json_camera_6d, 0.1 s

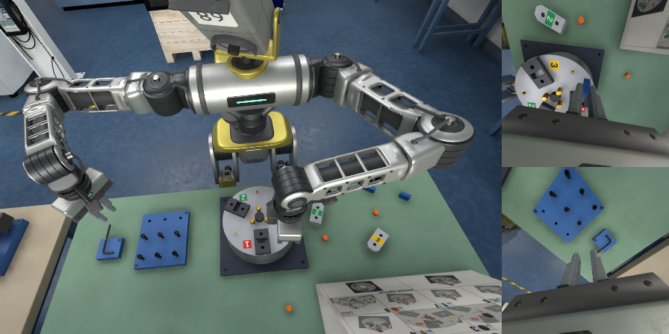R -372 117 653, 5 58 81, -44 75 -50, 20. L 85 157 618, 7 58 81, -4 81 -58, 11. Base. Camera 757, -6 -58 -81
{"right": {"position": [-0.372, 0.117, 0.653], "rotation": [0.897, 0.329, -0.295, -0.439, 0.745, -0.502], "gripper": 0.020}, "left": {"position": [0.085, 0.157, 0.618], "rotation": [0.997, -0.005, -0.076, -0.040, 0.814, -0.579], "gripper": 0.011}, "base": [0.000, 0.000, 0.000]}

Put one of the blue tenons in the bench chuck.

{"right": {"position": [-0.372, 0.117, 0.653], "rotation": [0.897, 0.329, -0.296, -0.439, 0.745, -0.502], "gripper": 0.020}, "left": {"position": [0.044, 0.160, 0.620], "rotation": [0.998, -0.063, -0.024, 0.037, 0.810, -0.585], "gripper": 0.000}, "base": [0.000, 0.000, 0.000]}
